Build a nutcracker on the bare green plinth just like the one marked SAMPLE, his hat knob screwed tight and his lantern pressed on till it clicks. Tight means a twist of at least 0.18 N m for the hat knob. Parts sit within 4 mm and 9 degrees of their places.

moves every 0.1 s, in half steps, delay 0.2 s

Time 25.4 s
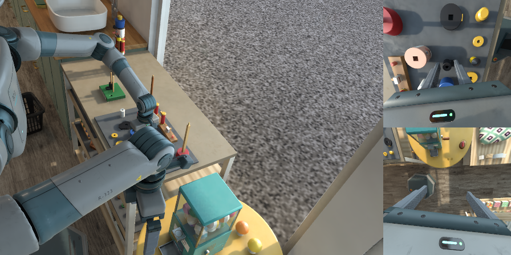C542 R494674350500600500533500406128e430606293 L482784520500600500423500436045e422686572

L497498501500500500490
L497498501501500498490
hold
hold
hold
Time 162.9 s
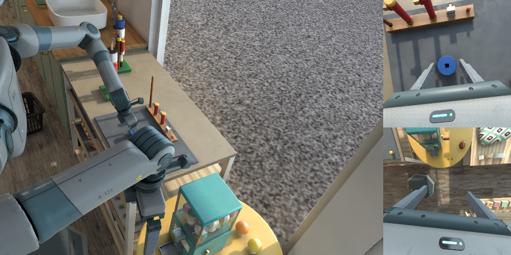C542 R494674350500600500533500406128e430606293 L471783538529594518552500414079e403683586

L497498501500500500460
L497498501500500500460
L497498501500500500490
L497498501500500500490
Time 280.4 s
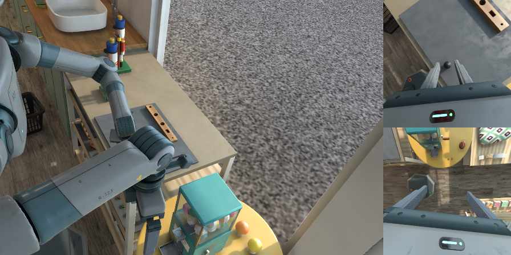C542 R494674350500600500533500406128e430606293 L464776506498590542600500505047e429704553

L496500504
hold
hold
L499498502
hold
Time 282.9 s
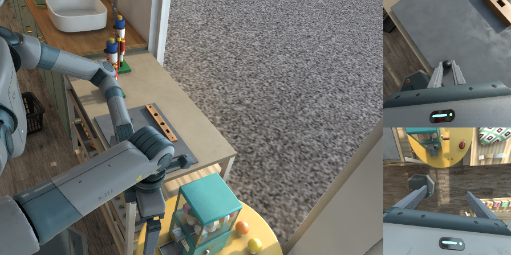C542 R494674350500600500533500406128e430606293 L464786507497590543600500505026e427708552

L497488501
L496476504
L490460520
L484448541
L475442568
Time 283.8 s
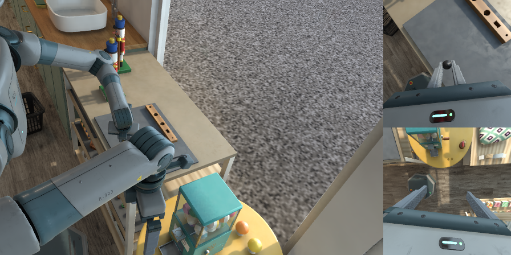C542 R494674350500600500533500406128e430606293 L460775517498591542600500505026e422702563

L461440606e429444581
L460440607e424440576
L460440607
L460440607
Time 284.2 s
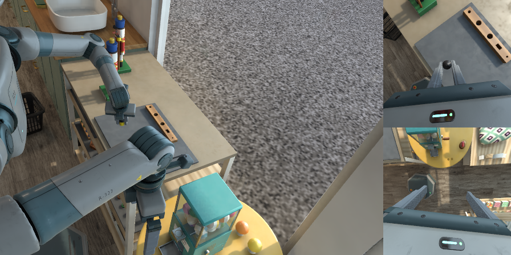C542 R494674350500600500533500406128e430606293 L453763538498591542600500505026e410691579

L460442607
L460440607
L460440607
L461440606e407444539
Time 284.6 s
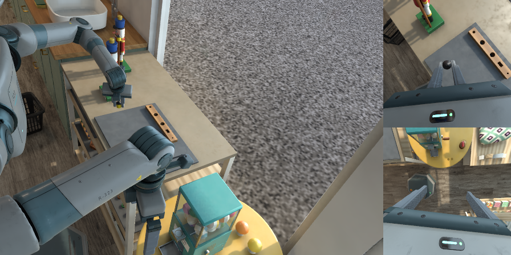C542 R494674350500600500533500406128e430607293 L446752558498591542600500505026e394681591

L461440606e408442532
L461438606
L461438606
L461436606
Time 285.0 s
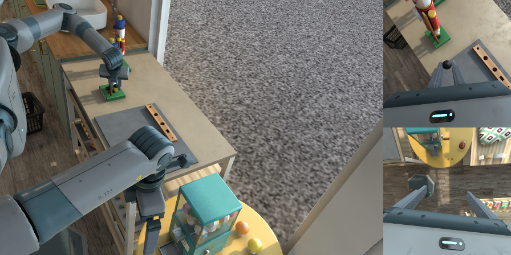C542 R494674350500600500533500406128e430606293 L439742577498591542600500505026e375670599

L462436604
L463436600
L464440594
L468454582
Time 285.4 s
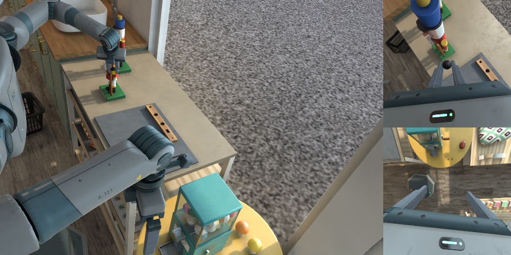C542 R494674350500600500533500406128e430606293 L432730597498591542600500505026e358662602

L473472567502500501500
L483496543
L492512521
L497514505
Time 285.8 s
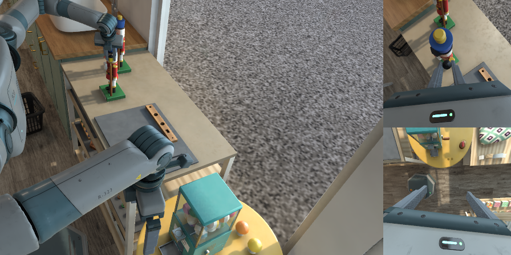C542 R494674350500600500533500406128e430606293 L427723611497591542600500505026e346658602

L498508499
hold
hold
hold
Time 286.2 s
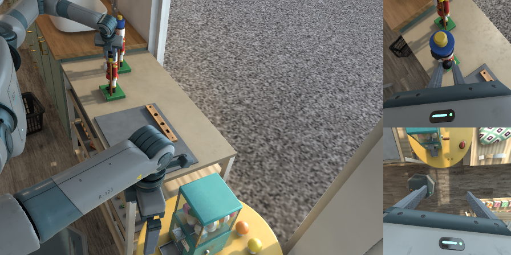C542 R494674350500600500533500406128e430606293 L426725613497590543600501505026e345659602

hold
hold
L499498497
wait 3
L496502498498500499500
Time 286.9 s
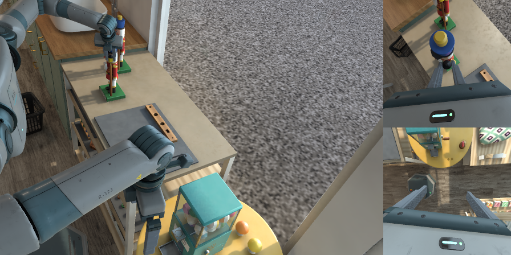C542 R494674350500600500533500406128e430606293 L426725612497590543600501505026e345659602

L496508498497500501500
L496514500497500501500
L498516499
L498518499
L498516499
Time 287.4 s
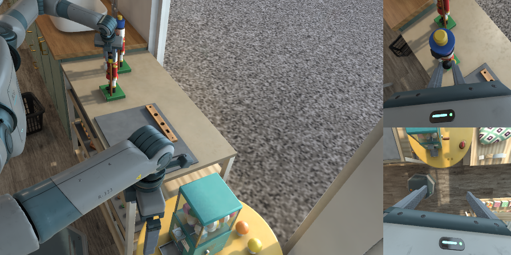C542 R494674350500600500533500406128e430606293 L426726612497591542600501505026e345659602

L498512499
hold
hold
hold
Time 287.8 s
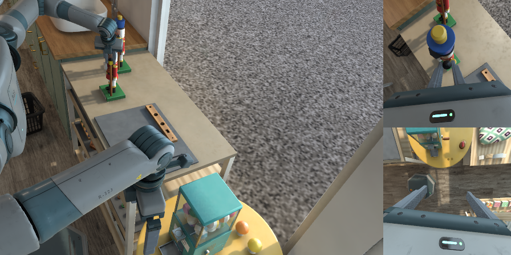C542 R494674350500600500533500406128e430606293 L426730612497591541600501505026e345660602

hold
L496502498
L496506498
L498512499
L498512499
L498512499
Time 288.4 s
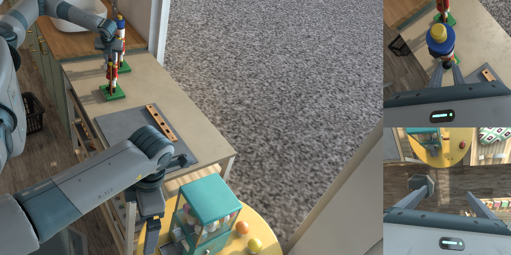C542 R494674350500600500533500406128e430606293 L426731612497591541600501505026e345660602

L498516499
L497520501
hold
hold
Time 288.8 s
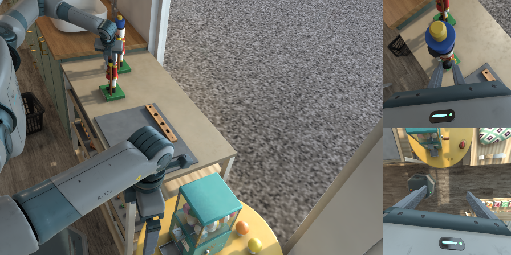C542 R494674349500600500533500406128e430606293 L426732612497591542600501505026e346660602

hold
L495508502
L495500502497500501522
L495498502
hold
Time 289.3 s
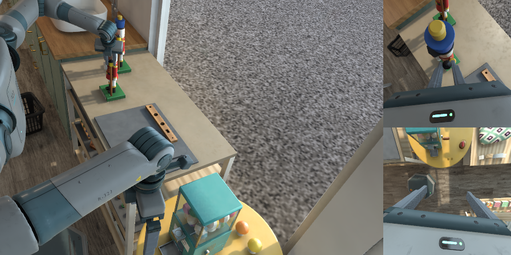C542 R494674349500600500533500406128e430606293 L427732612497591542600500505027e346660602

hold
hold
L496488494
L499476488500500500503
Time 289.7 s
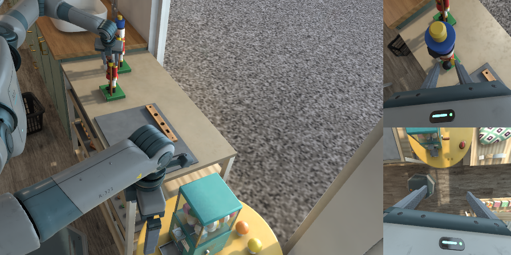C542 R494673350500600500533500406128e430606293 L426732612497591542600501505049e346660602

L502456474e513486502
L503440454500500500514
L503432426
L504434406500500500511
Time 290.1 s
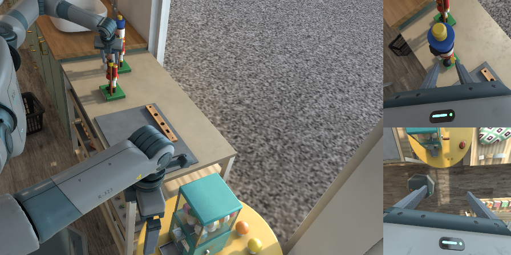C542 R494673350500600500533500406128e430606293 L426727609497591541600501505064e346659602

L503440403
L503450412499500502504
L503464436
L501476458
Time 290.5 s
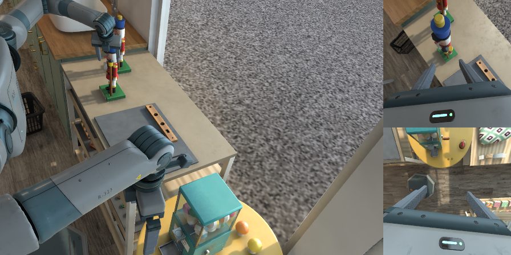C542 R494674350500600500533500406128e430606293 L427715593498591542600500505081e352657603

L499488479
hold
L496498498
hold
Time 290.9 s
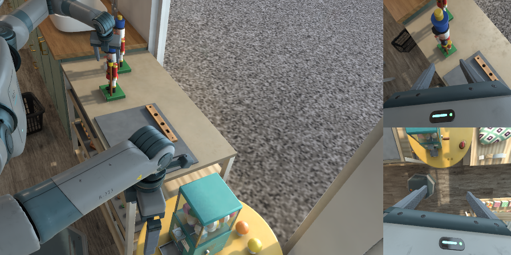C542 R494674350500600500533500406128e430606293 L428711586497591542600501505081e358657603

hold
hold
hold
hold
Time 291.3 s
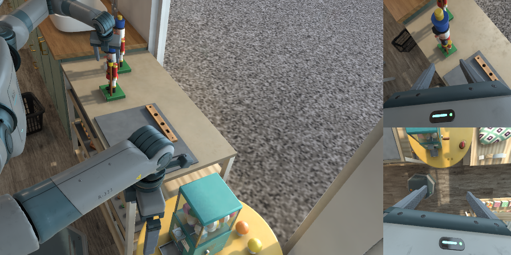C542 R494674350500600500533500406128e430606293 L428711586497591541600501505081e358657603

hold
hold
hold
hold
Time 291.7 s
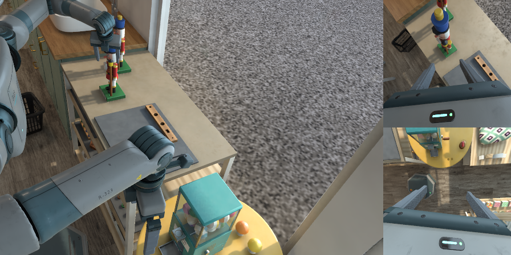C542 R494674350500600500533500406128e430606293 L428711586497591541600501505081e358657603

done
